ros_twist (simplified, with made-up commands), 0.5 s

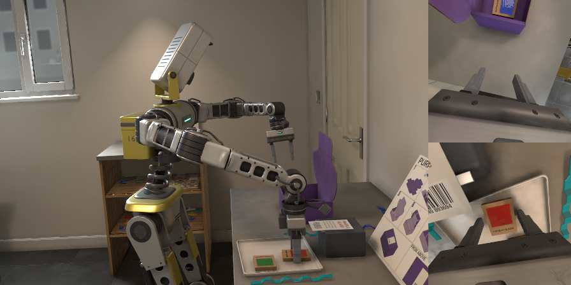R 525 -383 17, 0 0 -100, 15 -99 0, 73. L 441 243 151, 14 -24 -96, -97 -21 -9, 60. Base. Camera 614 -1615 565, -24 96 -18, 97 23 -6

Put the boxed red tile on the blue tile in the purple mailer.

right_twist: {linear: {x: 0.000, y: 0.000, z: 0.021}, angular: {x: 0.00, y: 0.00, z: 0.00}}
right_gripper: {position: 0.053}
left_twist: {linear: {x: 0.000, y: 0.000, z: 0.000}, angular: {x: 0.00, y: 0.00, z: 0.00}}
left_gripper: {position: 0.060}
cmd_vel: {linear: {x: 0.000, y: 0.000}, angular: {z: 0.000}}
